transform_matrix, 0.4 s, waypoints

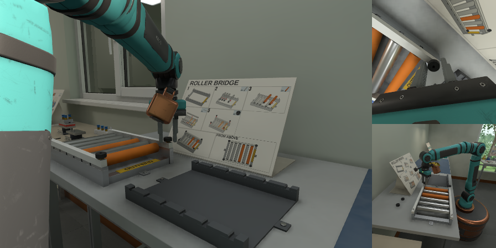R 677 139 78, -1 0 -100, 53 -85 0, 33. Camera 14 -207 248, 91 39 -16, 39 -92 -1
matrix: 0.849 0.528 -0.006 0.677 0.528 -0.849 0.000 0.139 -0.005 -0.003 -1.000 0.078; gripper: 0.033

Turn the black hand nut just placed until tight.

matrix: 0.317 0.948 0.002 0.677 0.948 -0.317 0.001 0.140 0.002 0.002 -1.000 0.080
